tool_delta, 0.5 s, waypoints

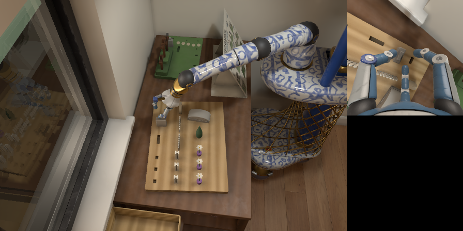R -102 1171 922, -49 87 3, 5 0 100, 42, tips 0 -29 147, 25 15 147, -25 14 147. Base. Camera 1299, -3 79 61, 100 4 0

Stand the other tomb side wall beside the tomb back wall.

R470501554501500500503t500498500i501501500m499501500
